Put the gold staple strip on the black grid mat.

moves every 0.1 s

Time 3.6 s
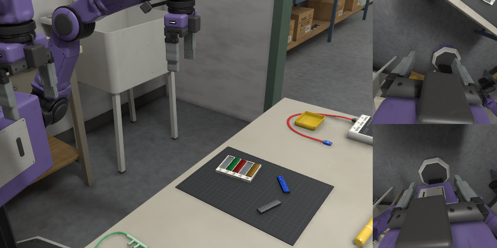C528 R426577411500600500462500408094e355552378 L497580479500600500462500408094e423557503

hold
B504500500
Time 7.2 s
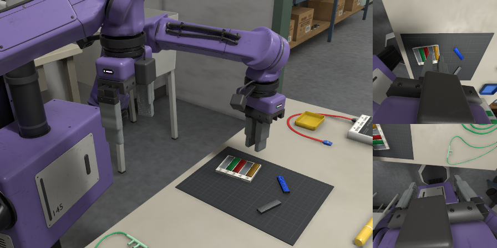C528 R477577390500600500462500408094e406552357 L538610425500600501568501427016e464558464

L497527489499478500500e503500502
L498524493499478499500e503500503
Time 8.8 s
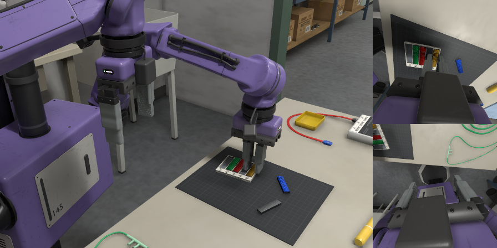C528 R477577390500600500462500408094e406552357 L537622422500600500587500450016e465558464

L500504500
L500504500
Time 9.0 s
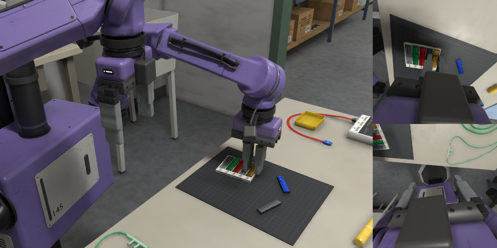C528 R477577390500600500462500408094e406552357 L537623422500600500587500450016e465558464

L500500500
hold
hold
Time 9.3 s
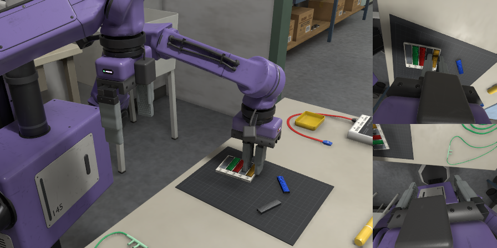C528 R477577390500600500462500408094e406552357 L537623422500600500587500450016e465558464

hold
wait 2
L500500500500500500497
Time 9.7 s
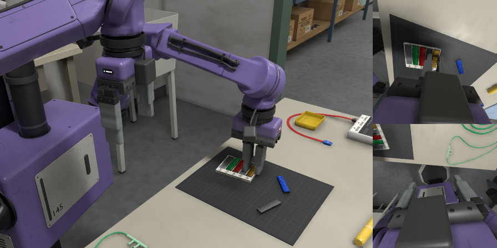C528 R477577390500600500462500408094e406552357 L537623422500600500587500450016e465558464

L500500500500500500497
L500500500500500500497
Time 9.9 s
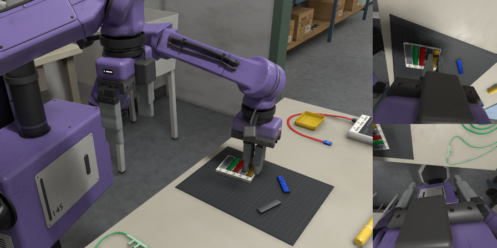C528 R477577390500600500462500408094e406552357 L537623422500600500587500450013e465558464

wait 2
L500498500500500500497
L500495500
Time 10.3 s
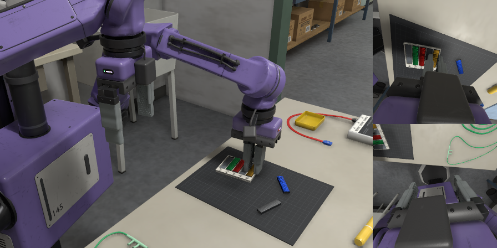C528 R477577390500600500462500408094e406552357 L537622422500600500587500450012e465558464

L500490500
L500485500
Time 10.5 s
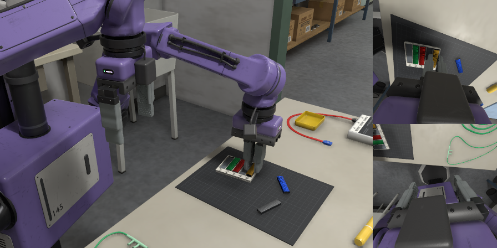C528 R477577390500600500462500408094e406552357 L537621422500600500587500450012e465558464

L500487500
L500492500
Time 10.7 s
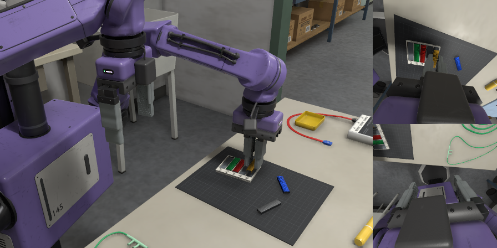C528 R477577390500600500462500408094e406552357 L537618422500600500587500450012e465558464

hold
hold
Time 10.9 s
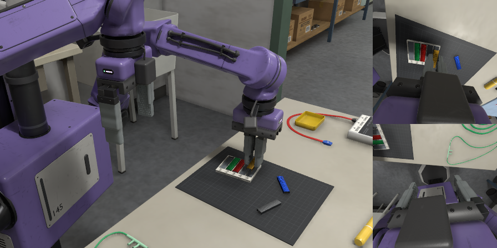C528 R477577390500600500462500408094e406552357 L537618422500600500587500450012e465558464

L499499498
L497498484
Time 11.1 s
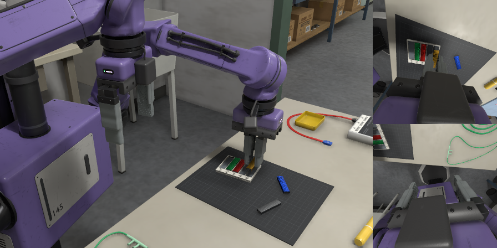C528 R477577390500600500462500408094e406552357 L537617422500600500587500450012e465558464

L495498468e510507492
L494504456e515511488
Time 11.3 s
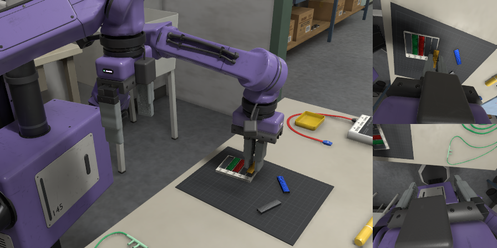C528 R477577390500600500462500408094e406552357 L537617417500600500587500450012e466559463

L494510454e518513488
L496514466e514511490
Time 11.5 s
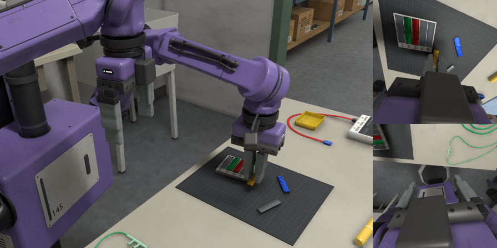C528 R477577390500600500462500408094e406552357 L535619407500600501587500450012e469561460

L497514479e510507496
L499511491e507504501
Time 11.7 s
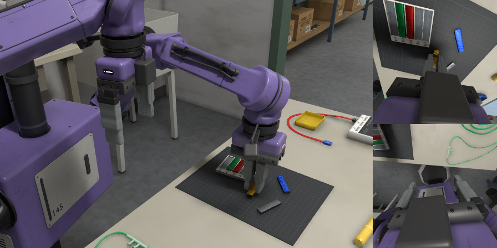C528 R477577390500600500462500408094e406552357 L535622404500600501587500450012e472563459

L499507497e505501504
L500504499
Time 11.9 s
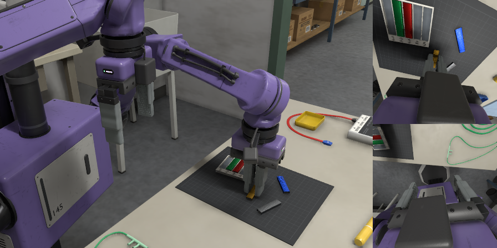C528 R477577390500600500462500408094e406552357 L535623404500600500587500450012e473563460

hold
hold
hold
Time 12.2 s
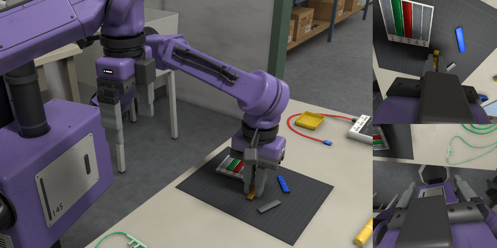C528 R477577390500600500462500408094e406552357 L535623404500600500587500450012e473563460

L500500500500500500513
hold
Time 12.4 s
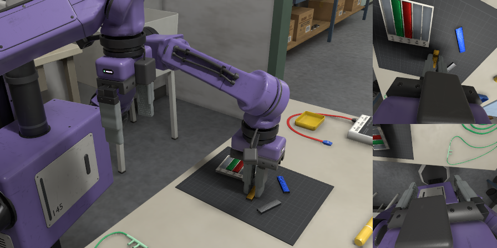C528 R477577390500600500462500408094e406552357 L535623404500600500587500450026e473563460

hold
hold
L500496500
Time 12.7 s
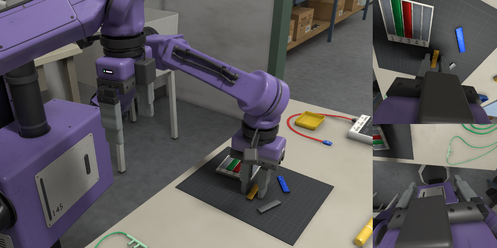C528 R477577390500600500462500408094e406552357 L535623404500600500587500450025e473563460

L500489500
L498478502
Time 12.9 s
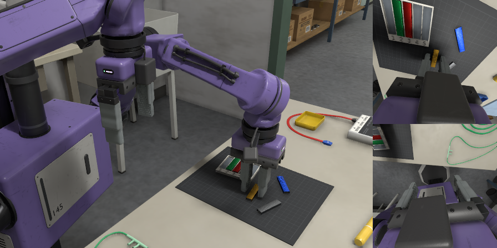C528 R477577390500600500462500408094e406552357 L535622404500600500587500450025e473563460

L494465505
L488457510500500500535
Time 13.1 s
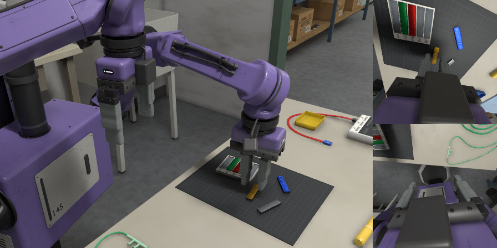C528 R477577390500600500462500408094e406552357 L534616404500600500587500450025e472562461

L482454516
L479460518
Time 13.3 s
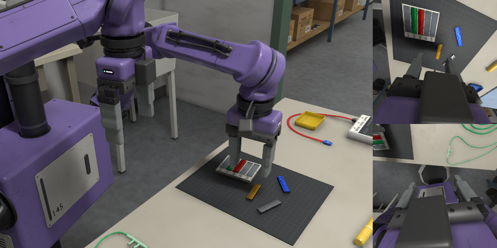C528 R477577390500600500462500408094e406552357 L532608407500600500587500450060e470560463

L480469517
L486481512
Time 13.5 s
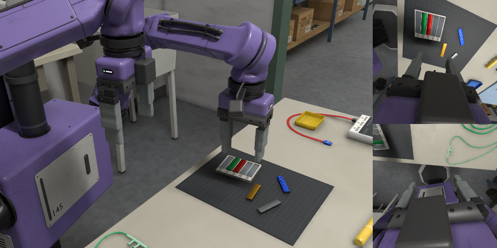C528 R477577390500600500462500408094e406552357 L528602410501600500587499450060e466557466

L492491506
hold
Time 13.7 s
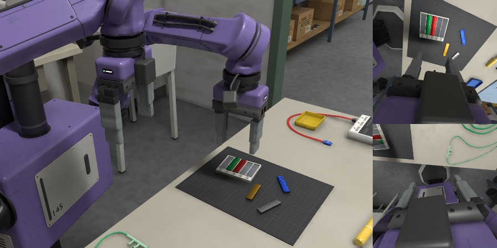C528 R477577390500600500462500408094e406552357 L526600411500600500587500450060e465556467

hold
hold
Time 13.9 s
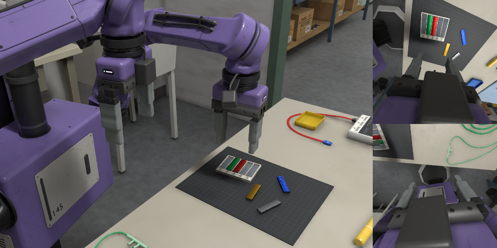C528 R477577390500600500462500408094e406552357 L526600411500600500587500450060e464556468

hold
hold
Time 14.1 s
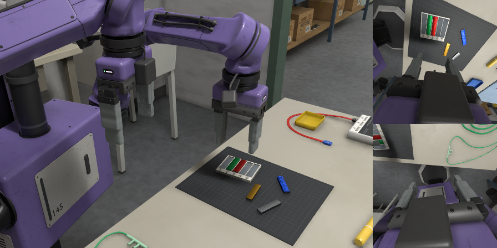C528 R477577390500600500462500408094e406552357 L526600411500600500587500450060e465556467

hold
hold
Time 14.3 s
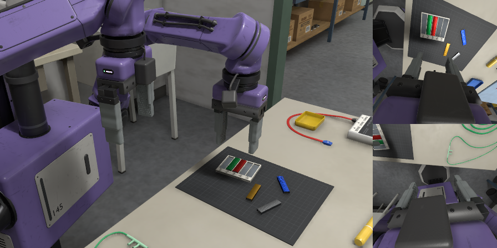C528 R477577390500600500462500408094e406552357 L526600411500600500587500450060e465556467

hold
hold
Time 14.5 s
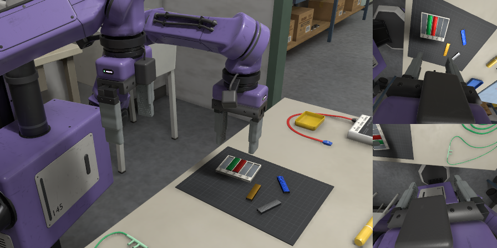C528 R477577390500600500462500408094e406552357 L526600411500600500587500450060e465556467

done
